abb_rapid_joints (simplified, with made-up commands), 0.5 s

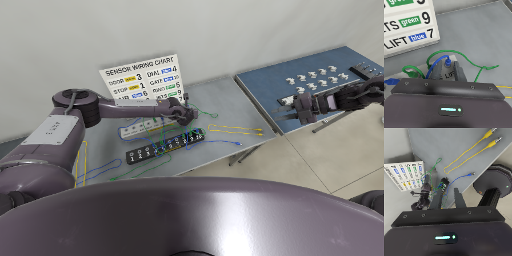R joints 74 91 -81 99 -60 37 -36, 447 -367 250, 22 65 -73, -54 -54 -64, 28. L joints 73 21 -107 88 -32 -51 -49, 591 17 92, 70 -6 -71, -8 -100 0, 28. Torso joints 873. Base. Head 0 60. Camera 123 -3 707, 49 0 -87, 0 -100 0
T_ROB_R: MoveAbsJ [73.7,90.7,-81.4,98.6,-59.8,37.0,-36.1], v10, fine, tool0;
T_ROB_R: g_MoveTo 28.5;
T_ROB_L: MoveAbsJ [72.6,21.2,-107.5,87.6,-31.9,-51.5,-48.9], v10, fine, tool0;
T_ROB_L: g_MoveTo 28.4;
Set_torso [872.9];
Set_base [0.0,0.0,0.0];
Set_head [0.1,60.2];

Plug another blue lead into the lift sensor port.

T_ROB_R: MoveAbsJ [73.7,90.8,-81.4,98.8,-59.7,37.0,-36.0], v10, fine, tool0;
T_ROB_L: MoveAbsJ [73.1,25.2,-101.8,96.2,-41.3,-55.4,-44.6], v100, fine, tool0;
Set_base [0.1,0.1,0.0];
Set_head [0.0,60.2];
